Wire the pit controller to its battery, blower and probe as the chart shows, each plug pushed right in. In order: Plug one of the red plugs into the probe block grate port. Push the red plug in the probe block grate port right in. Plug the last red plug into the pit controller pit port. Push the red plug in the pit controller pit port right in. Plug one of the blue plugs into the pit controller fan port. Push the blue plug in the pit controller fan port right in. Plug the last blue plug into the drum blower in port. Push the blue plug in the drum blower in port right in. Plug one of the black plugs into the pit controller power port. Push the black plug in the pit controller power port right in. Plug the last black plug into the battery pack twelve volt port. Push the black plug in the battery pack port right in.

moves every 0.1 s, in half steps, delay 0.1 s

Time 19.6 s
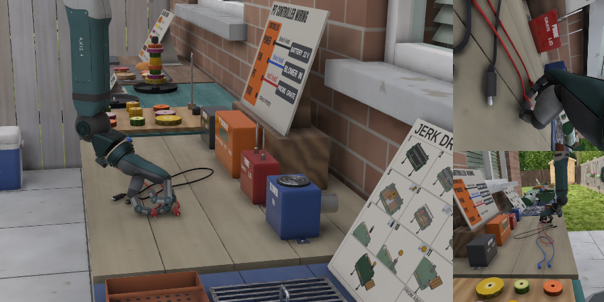C515 R466630588514588454598493517001t517533607i519555609m506544568e424496606

R502502500
R500496500
R502484502496496503500i505479484m500500497
R505470505493490507500t502517489i505481486
R510464510490484512500t500513491i503485489m500500497
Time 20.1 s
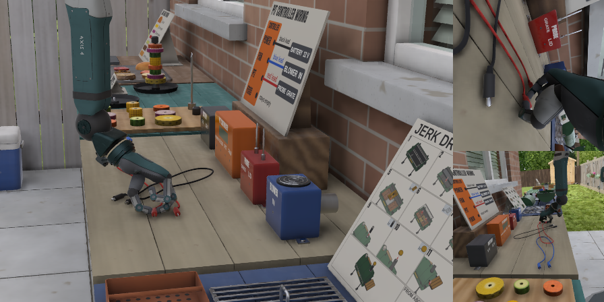C515 R467629588514587454598494518001t519533608i519555609m506544565e423495607

R515464516486478515500t499509494i503488493m500501498
R518468519485474519500t498508494i502489493
R518470521483472519500m500501499
R520472521485470519500m500501500
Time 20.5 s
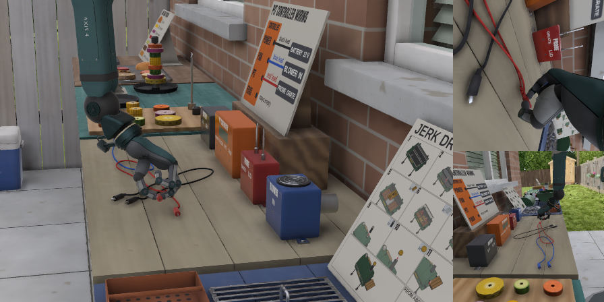C515 R469621591513584448594507533002t519533608i519554609m506544562e422486610

R520476523485470519500
R521484525485470517500
R523490526485470517500
R523494526487470517500
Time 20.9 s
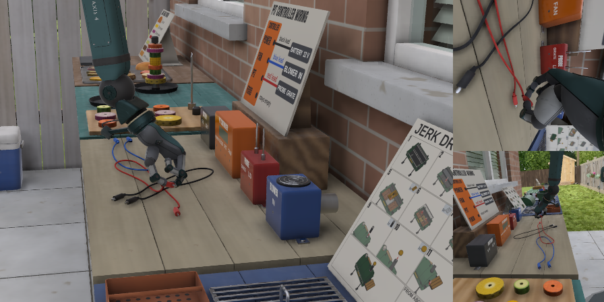C515 R474616595514579441582524552001t516534606i521555609m506545562e422481615

R523496528487468517500t502506496
R524498530487468517500
R526502532487468517500
R526504532488468514500t503508495i500487491
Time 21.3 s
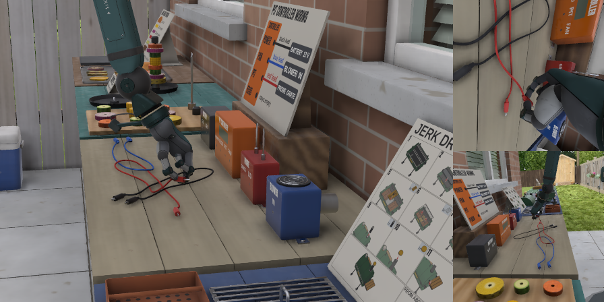C515 R479615601519575437564539566000t516534606i522555609m506545562e422480620

R524504530488468514500t503507496i500488492
R524504530488468514500t503506496
R524504530488466514500t503508495i503486491
R526506532488466514500t501511494i503485490
